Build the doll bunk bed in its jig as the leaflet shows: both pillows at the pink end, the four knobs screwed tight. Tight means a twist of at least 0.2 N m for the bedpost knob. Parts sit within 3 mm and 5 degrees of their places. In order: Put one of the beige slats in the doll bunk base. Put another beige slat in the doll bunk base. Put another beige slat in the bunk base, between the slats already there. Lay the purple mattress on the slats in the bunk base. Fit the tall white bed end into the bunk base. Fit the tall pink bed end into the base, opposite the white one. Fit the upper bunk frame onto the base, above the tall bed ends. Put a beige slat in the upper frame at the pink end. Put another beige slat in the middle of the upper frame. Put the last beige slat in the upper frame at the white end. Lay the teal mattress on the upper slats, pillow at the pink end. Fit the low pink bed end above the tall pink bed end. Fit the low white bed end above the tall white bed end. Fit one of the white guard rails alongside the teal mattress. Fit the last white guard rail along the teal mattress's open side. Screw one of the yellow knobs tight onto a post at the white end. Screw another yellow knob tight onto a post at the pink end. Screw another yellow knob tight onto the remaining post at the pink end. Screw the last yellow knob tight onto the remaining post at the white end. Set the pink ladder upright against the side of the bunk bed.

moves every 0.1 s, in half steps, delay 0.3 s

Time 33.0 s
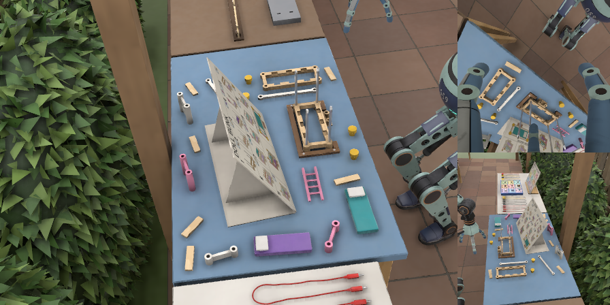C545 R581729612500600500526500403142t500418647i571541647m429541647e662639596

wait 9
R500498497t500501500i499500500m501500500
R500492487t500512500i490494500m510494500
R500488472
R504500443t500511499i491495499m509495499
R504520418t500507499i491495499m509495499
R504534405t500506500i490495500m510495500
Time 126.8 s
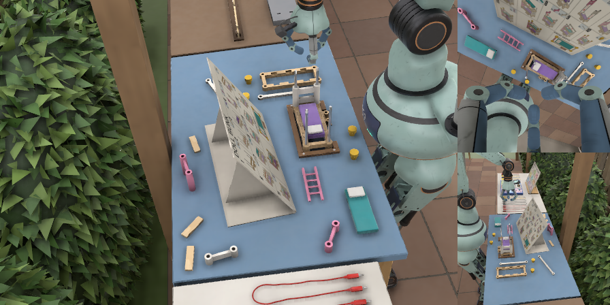C545 R530700528500600505491495600026t500479632i518511633m482511632e606598541

R480482485500498500500
R461488467500496500500
R439498449497496500500
R426508439497494500500
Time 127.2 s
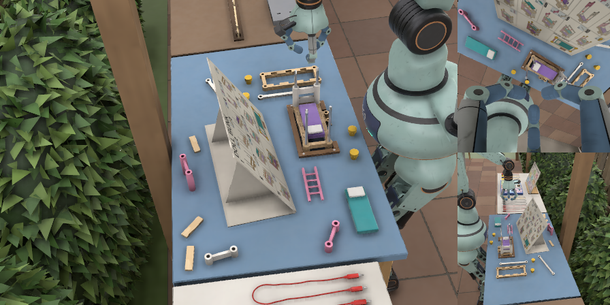C545 R529698527500600505491495599026t500479632i518511633m482511632e606597541

R422514437497492500500
R422518434497492500500
R423520436498494501500
R420520435497494502500
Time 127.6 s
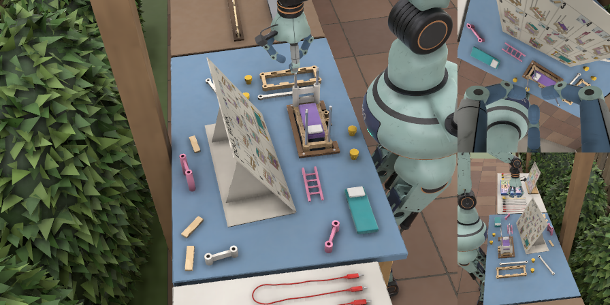C545 R513699514500600504486496599026t500479632i518511633m482511632e588598537

R420520435496492501500
R423520436496492501500
R423520436497492502500
R422520437497494502500
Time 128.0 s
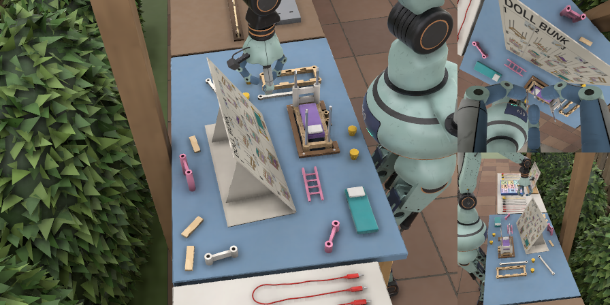C545 R496703501501600503481498598026t500479632i518511633m482511632e569603529

R423524439497494500500
R431528442497494500500
R440530451497494502500
R459530468
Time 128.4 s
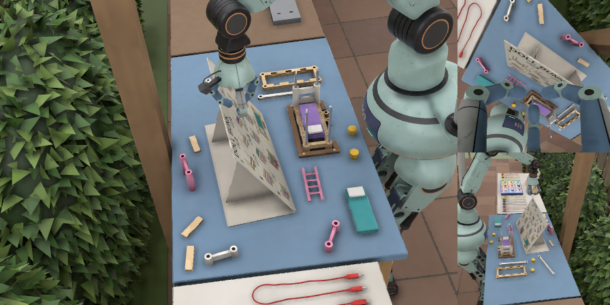C545 R479708487501600501476499597026t500479632i518511633m482511632e553613520

R480526485
R492516493
hold
R500500500500498500500
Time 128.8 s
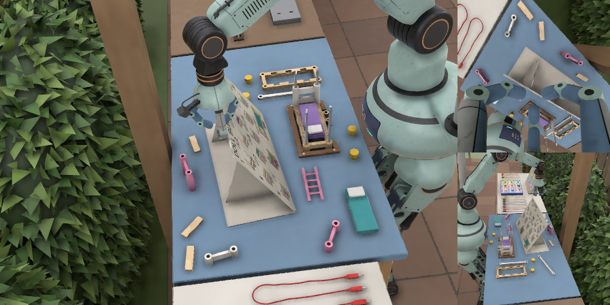C545 R470714480500600500474500597026t500479632i518511633m482511632e544620514

hold
R500500500500500500500
R498498501t500496500i504502500m496502500
R493496508500496500500
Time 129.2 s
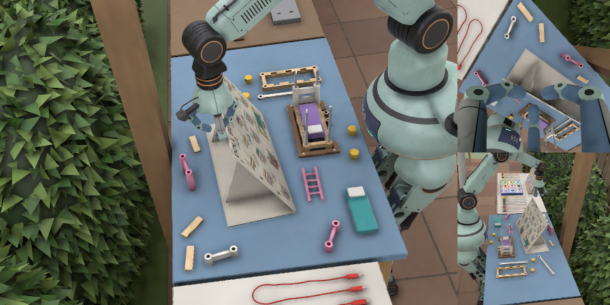C545 R470715479500600500473500596026t500479632i518511633m482511632e543621514

R484500515500488500500
R473522524500470500500
R465544533500454500500
R460558537500444500500
R459562538501440502500
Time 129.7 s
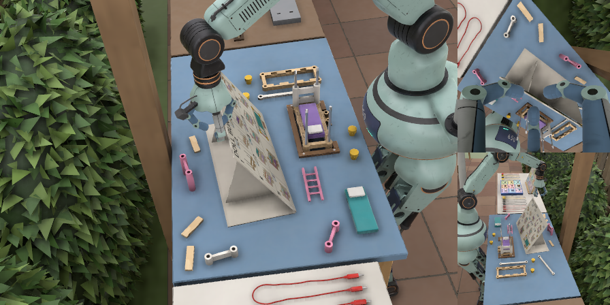C545 R468715481500600500467500594033t500475632i521512633m479512632e541622515

R459562535501440502500
R460564537500440500500
R460564537500440500500
R462564536500440503500
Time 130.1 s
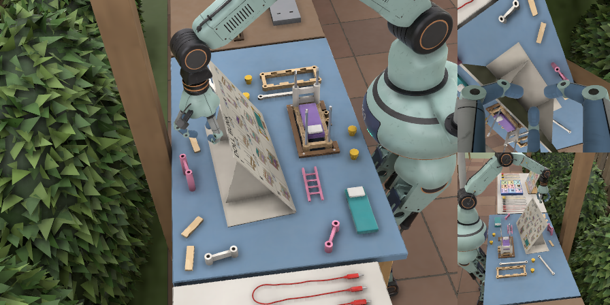C545 R459728490500600500431500572034t500475632i522513633m478513632e533630516

R460564537500440503500
R462566536500440500500
R460566537501438502500
R462566536501438502500
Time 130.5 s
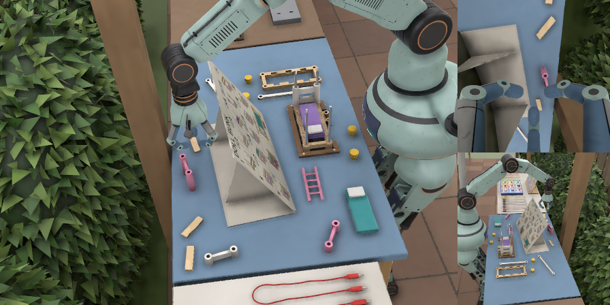C545 R452740497500600500408500540034t500475632i522513633m478513632e526637518

R468562531501444502500
R473560524500450500500
R482548517500468500500
R489536509500484503500
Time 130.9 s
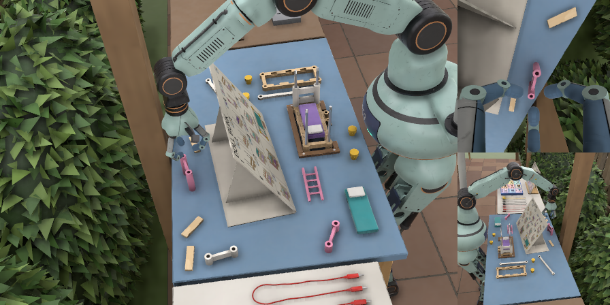C545 R443755505500600500400500495034t500475632i522513633m478513632e518650520

R497518502500494503500
hold
hold
R500500500
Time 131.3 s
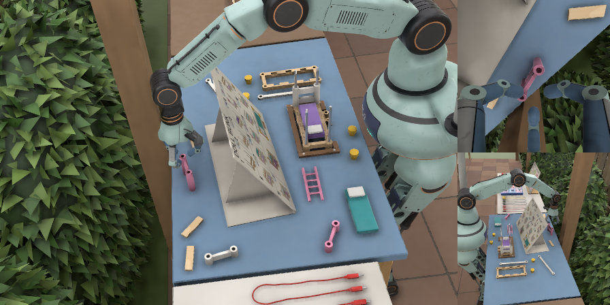C545 R439766508500600500405500469034t500475632i522513633m478513632e514659522

R500502500
R501514502
R501528504500502500500
R501542504
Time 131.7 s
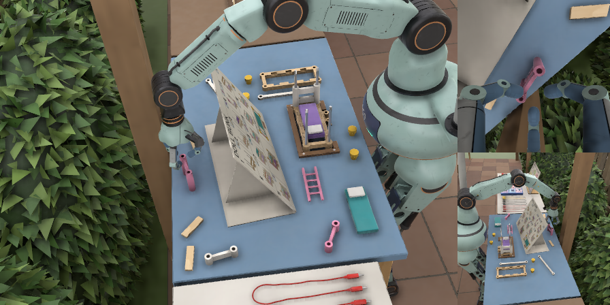C545 R439766509500600500405500469034t500475632i522513633m478513632e514659522

R500548503
R500540500
R500528500
R500514500
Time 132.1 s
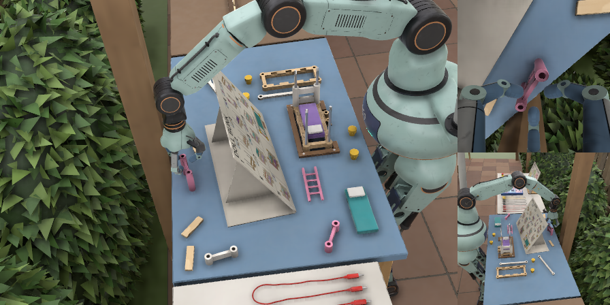C545 R440774509500600500405500470034t500475632i522513633m478513632e512664522

hold
hold
hold
Rt500506500i496497500m504498500
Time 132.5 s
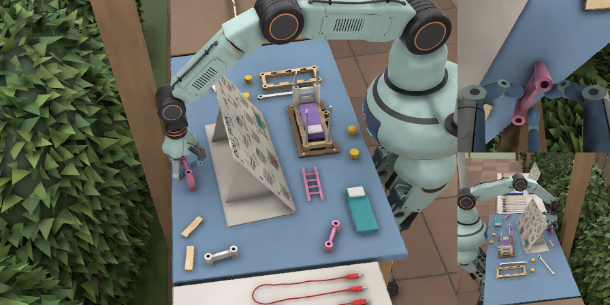C545 R440778509500600500405500470034t500475632i522513633m478513632e511667522

hold
Ri496497500m504498500
Rt500503500i495498500m504498500
Rt500503500i495498500m504498500
Rt500503500i495498500m504498500
Rt500504500i496497500m504497500
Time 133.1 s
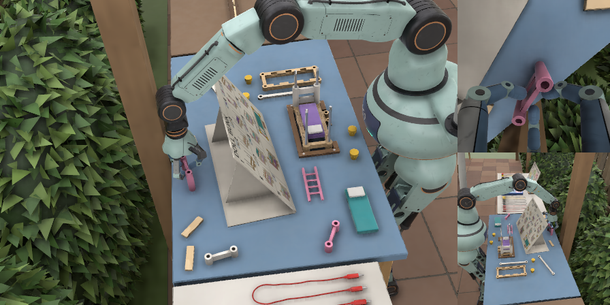C545 R440778509500600500405500470024t500481632i518510633m482511632e511667522

Rt500504500i496497500m504497500
Rt500504500i496497500m504497500
Rt500499500i500500499m504498500
Rm504497500
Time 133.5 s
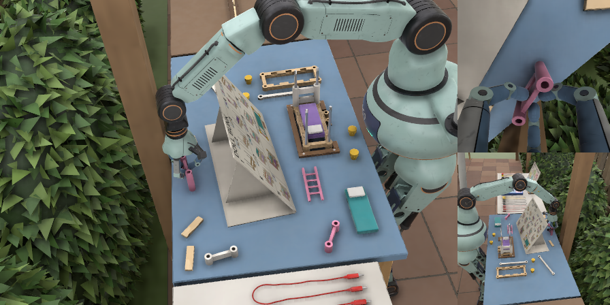C545 R440778509500600500405500470014t500484633i513507633m487508632e511667522

Ri501500499m505497499
hold
Rt500503499i497498499m502498498
Rt500507496i492496495m506496495
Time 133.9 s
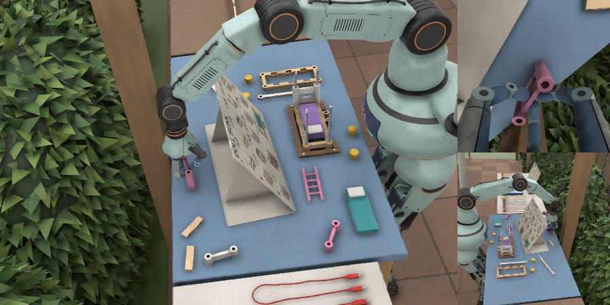C545 R440778509500600500405500470011t500484633i512507632m490506633e511667522

Rt500511493i488493491m510493491
R500494500m510492490
R500486500t500511494i491493493m511492491
R500472500m510492491
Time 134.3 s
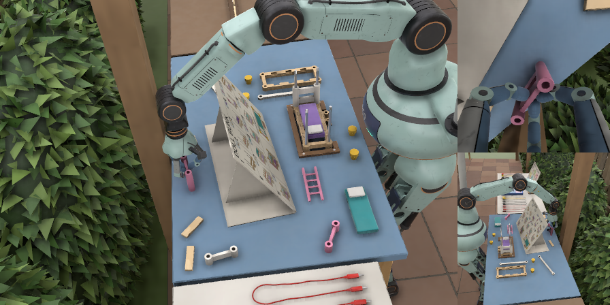C545 R440778509500600500405500470006t500485632i508506631m493505632e511667522

R500460500
R500440500i491493492
R500418500
R501402502
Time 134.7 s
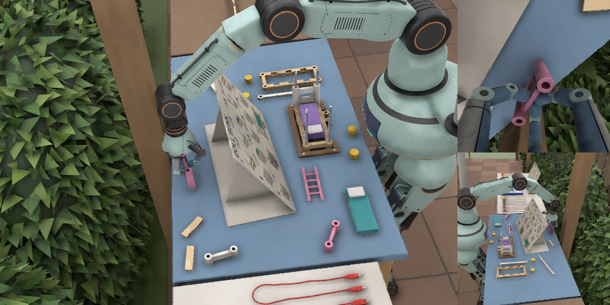C545 R440775509500600500405500470005t500486632i507506630m495506631e512665522

R501398502
R500394500
R500394500
R506396501
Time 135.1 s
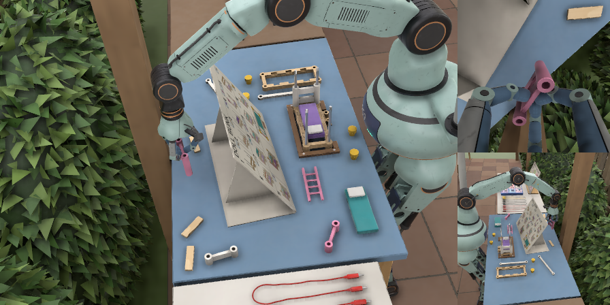C545 R440756509499600500405499470005t500486632i507506631m495506631e517651523

R511394501
R524398504
R543408509
R564422513
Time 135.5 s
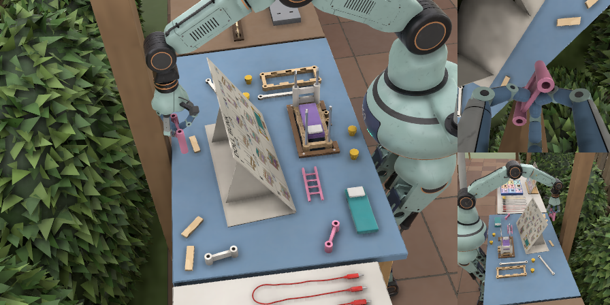C545 R440733509499600500405499470005t500486632i507506631m495506631e523640524

R578436515
R588446517
R593454518
R595458519
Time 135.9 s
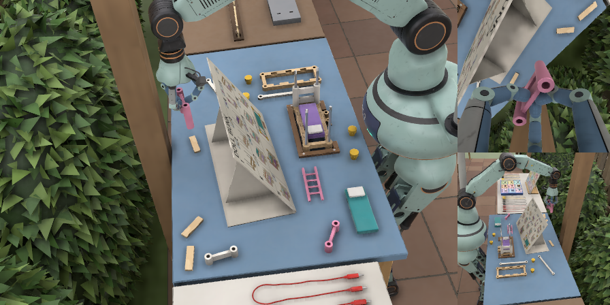C545 R451714511499600500405499470005t500486632i507506631m495506631e536624527

R596462518
R593466518
R588472517
R570488514
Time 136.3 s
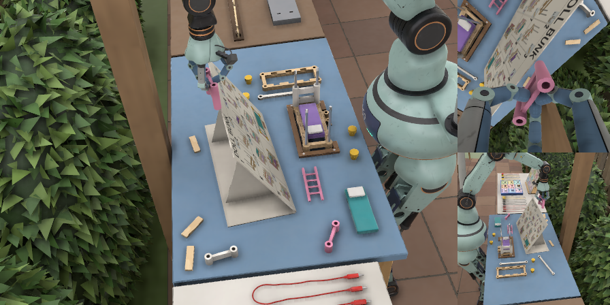C545 R471704515499600500405499470004t500486632i507506631m495506631e555610531

R545506508
R521514504
hold
hold
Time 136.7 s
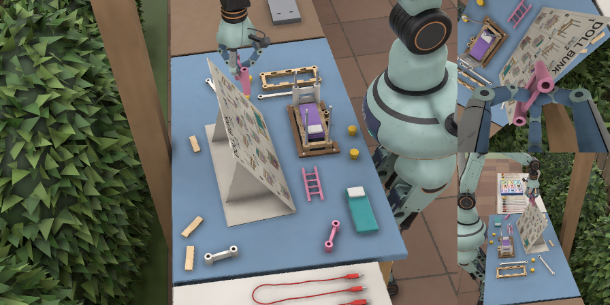C545 R488700518499600500405499470004t500486632i507506631m495506631e568603533

hold
B499500500
B491502500
B477506501
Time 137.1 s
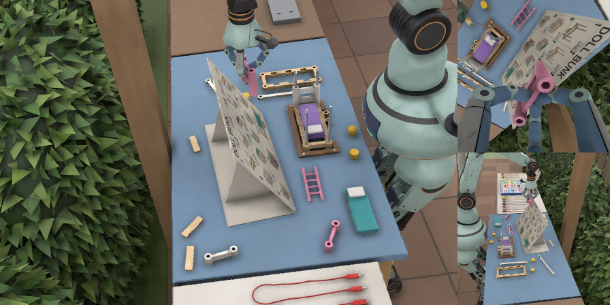C545 R490701518500600500405500470005t500486632i507506631m495506631e568603533

B462510501
B451513501
B448514502
B452513502
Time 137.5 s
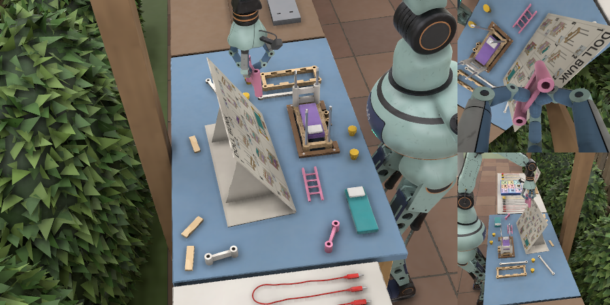C545 R497702517500600500405500469005t500486632i507506631m495506631e577603532

B464510501
B479506500
R491504502
hold
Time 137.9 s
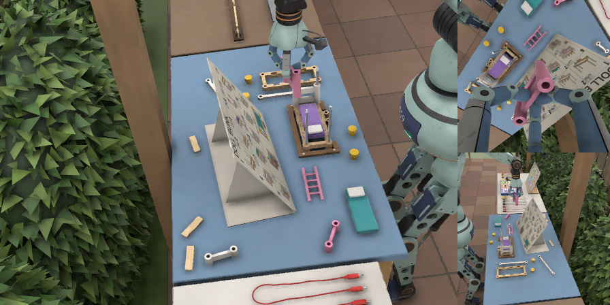C545 R520701512499600500405499469005t500486632i507506631m495506631e598603528

hold
hold
hold
hold
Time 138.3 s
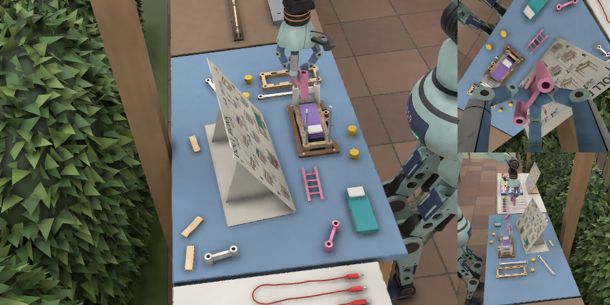C545 R520701512500600500405500469005t500486632i507506631m495506631e599603527

hold
hold
hold
hold
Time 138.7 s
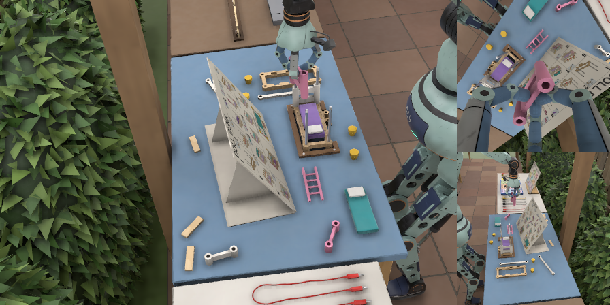C545 R520701512500600500405500469005t500486632i507506631m495506631e599603527

hold
hold
R501494504
R505492509500498500500
R508504514500484500500
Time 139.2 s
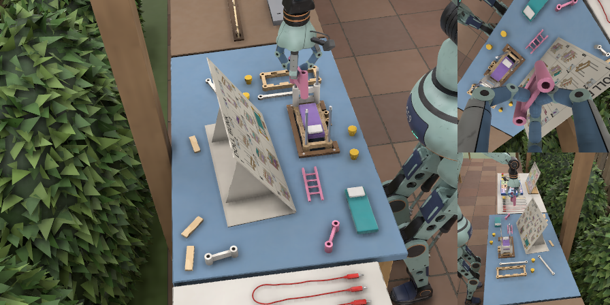C545 R521701512500600500405500469005t500486632i507506631m495506631e599603527

R511520520500468500500
R513536526500452500500
R516546530500440503500
R516550530500438503500
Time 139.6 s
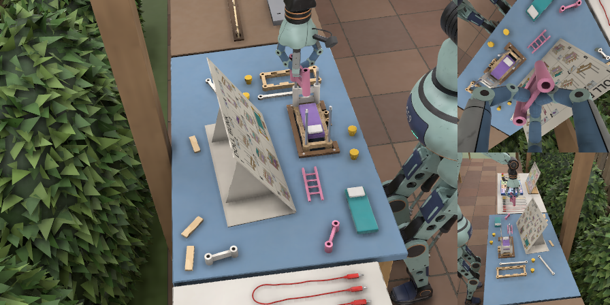C545 R522702514500600500408500461005t500486632i507506631m495506631e600603528

R516552530500436500500
R515552529500436500500t500510493m509490491
R515552529498436501500
R515552529498436501500m510491490
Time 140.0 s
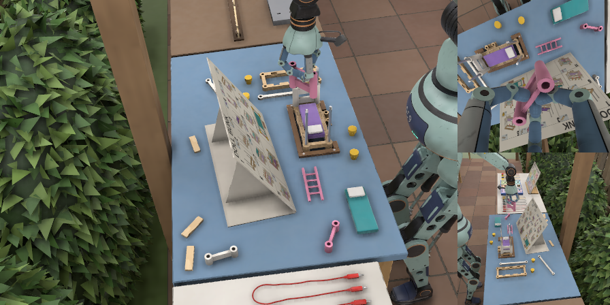C545 R526713521499600498437498422004t500486632i507506631m495506631e599603530

R514552527500436500500
R512552524500438500500
R509548518500448500500
R507540512500466500500
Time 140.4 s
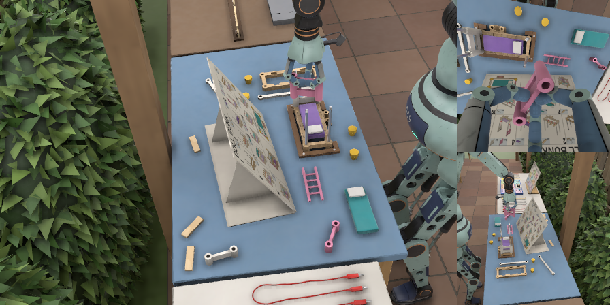C545 R529725527500600497481497402004t500486632i507506631m495506631e595605531

R505530506500482500500
R502516503
R501506502
hold
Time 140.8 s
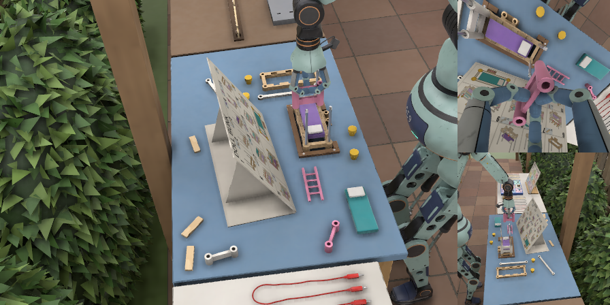C545 R531733530501600496507496400004t500486632i507506631m495506631e591607532

hold
R516500500500502503500
R532502502
R537500504498502501500
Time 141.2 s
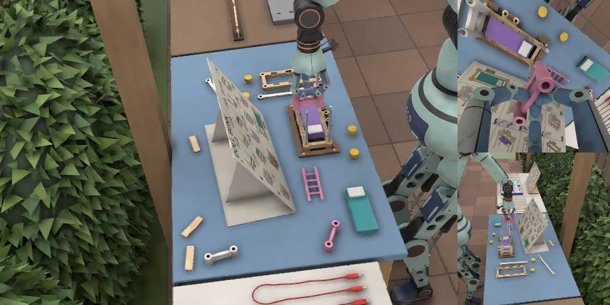C545 R531734531501600496509496400004t500486632i507506631m495506631e589607532

R532500505
R520504502500502500500
R507508499
R500510500
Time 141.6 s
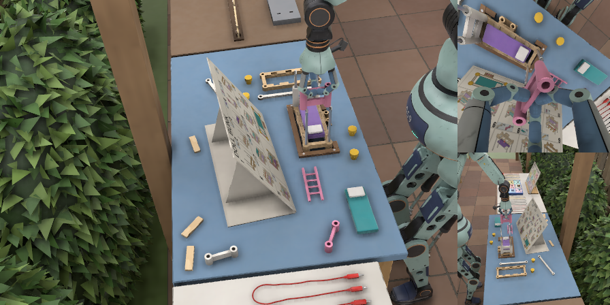C545 R538735531499600495508496400004t500486632i507506631m495506631e594605532

R498512501
R500514500
R500516500
R500514500
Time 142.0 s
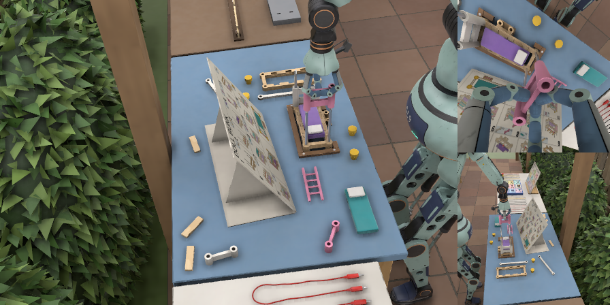C545 R539737531499600496507496400004t500486632i507506631m495506631e593605532

R500512500
hold
R500502500
hold
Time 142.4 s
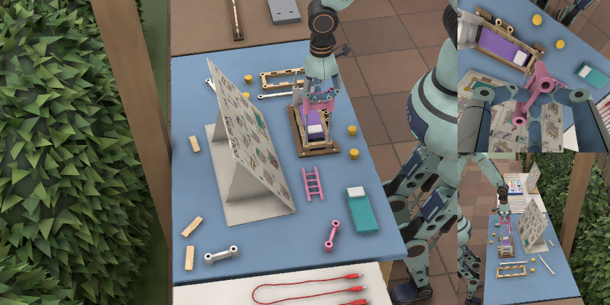C545 R539740531499600496507496400004t500486632i507506631m495506631e591607532

hold
R500514500
R500532500
R500548500
R500556500
